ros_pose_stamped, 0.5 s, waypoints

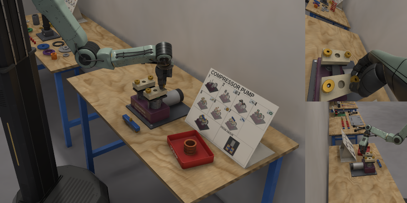R 565 210 191, 0 -1 -100, -20 98 0, 19, tips 20 37 149, 31 74 150, 8 76 150, -14 52 67. Base. Camera 1029 -1315 1103, -27 80 -54, 95 31 -1
pose: {position: {x: 0.5652, y: 0.2098, z: 0.1909}, orientation: {x: 0.100, y: -0.995, z: 0.002, w: 0.002}}
gripper: {position: 0.0187}
thumb: {thumb_x: 0.0195, thumb_y: 0.0372, thumb_z: 0.1485}
index: {index_x: 0.0311, index_y: 0.0738, index_z: 0.1499}
middle: {middle_x: 0.0077, middle_y: 0.0762, middle_z: 0.1501}
ring: {ring_x: -0.0135, ring_y: 0.0521, ring_z: 0.0674}
base: {forward: 0.0000, left: 0.0000, turn_left: 0.000}

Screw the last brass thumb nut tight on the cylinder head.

pose: {position: {x: 0.5647, y: 0.2102, z: 0.1922}, orientation: {x: -0.295, y: -0.955, z: 0.001, w: 0.000}}
gripper: {position: 0.0039}
thumb: {thumb_x: 0.0205, thumb_y: 0.0562, thumb_z: 0.1425}
index: {index_x: 0.0296, index_y: 0.0666, index_z: 0.1472}
middle: {middle_x: 0.0079, middle_y: 0.0668, middle_z: 0.1462}
ring: {ring_x: -0.0135, ring_y: 0.0515, ring_z: 0.0677}
base: {forward: 0.0003, left: -0.0001, turn_left: 0.000}
